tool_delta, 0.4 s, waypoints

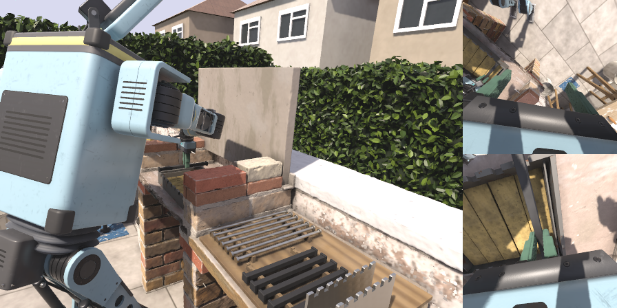R -199 415 1297, 0 100 0, -52 0 86, 14. L -564 106 1220, 0 100 0, -91 0 41, 110. Base. Camera 506, 1 26 97, 100 -5 0

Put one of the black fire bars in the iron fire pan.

R498500510500500500486 L500499500 B500500500
